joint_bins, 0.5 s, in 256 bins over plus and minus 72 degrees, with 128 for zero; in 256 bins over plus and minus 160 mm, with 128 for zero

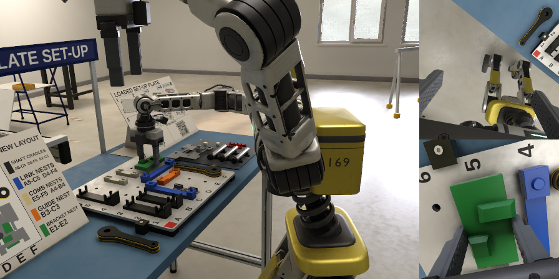R joints 75 64 -73 89 -97 93 -42, 465 -384 912, 0 -1 -100, -91 41 0, 53. L joints -14 147 52 80 -34 114 -143, 334 226 1313, 0 0 -100, 0 -100 0, 110. Torso joints 388. Base. Camera 150 864 1403, 7 -95 -31, -100 -6 -4

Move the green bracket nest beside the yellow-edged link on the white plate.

129 139 133 156 135 135 189 102 128 128 128 128 128 128 128 255 128 128 128 128
